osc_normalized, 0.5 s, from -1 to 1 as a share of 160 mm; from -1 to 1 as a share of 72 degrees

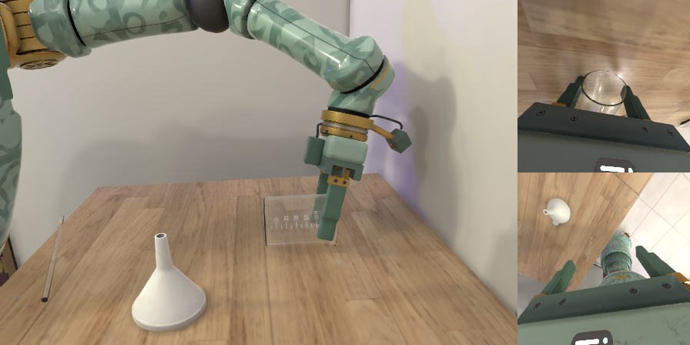R 410 34 245, 0 0 -100, 0 -100 0, 110. L 559 405 30, -6 -30 -95, 67 -72 19, 68. Camera 852 -20 281, -66 68 -32, 73 68 -4

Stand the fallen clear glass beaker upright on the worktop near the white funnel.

[0.000, 0.000, 0.000, 0.000, 0.000, 0.000, -1.00, -0.104, -0.091, 0.096, 0.029, -0.041, -0.131, -0.08]
